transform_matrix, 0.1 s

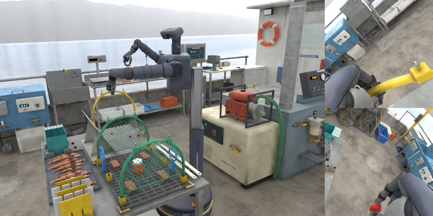R 499 -320 575, 0 0 -100, 100 9 0, 5, tips 15 33 124, 15 61 125, 7 45 64, -10 41 58, -22 41 52. L 603 -81 356, 0 0 -100, -50 87 0, 0, tips 17 -54 118, 22 -65 128, 4 -55 126, -10 -40 66, -21 -39 59. Base. Camera 114 1934 829, 3 -96 -29, -100 -2 -3
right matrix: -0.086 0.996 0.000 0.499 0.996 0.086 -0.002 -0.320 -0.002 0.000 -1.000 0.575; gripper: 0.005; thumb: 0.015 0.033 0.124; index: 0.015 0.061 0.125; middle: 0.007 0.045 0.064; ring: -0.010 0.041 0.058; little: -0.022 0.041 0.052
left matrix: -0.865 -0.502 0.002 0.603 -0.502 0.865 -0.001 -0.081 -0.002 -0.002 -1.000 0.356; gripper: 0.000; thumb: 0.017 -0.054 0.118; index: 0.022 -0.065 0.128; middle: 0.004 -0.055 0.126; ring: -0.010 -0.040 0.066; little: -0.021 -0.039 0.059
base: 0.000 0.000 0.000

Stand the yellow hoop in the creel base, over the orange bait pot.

right matrix: -0.086 0.996 0.000 0.500 0.996 0.086 -0.002 -0.319 -0.002 -0.001 -1.000 0.574; gripper: 0.000; thumb: 0.015 0.041 0.122; index: 0.016 0.054 0.123; ring: -0.011 0.041 0.058; little: -0.021 0.040 0.053
left matrix: -0.865 -0.502 0.000 0.604 -0.502 0.865 0.000 -0.081 0.000 0.000 -1.000 0.402; thumb: 0.019 -0.065 0.111; index: 0.021 -0.058 0.127; middle: 0.004 -0.054 0.125; ring: -0.010 -0.041 0.065; little: -0.021 -0.040 0.059
base: 0.000 0.000 0.001
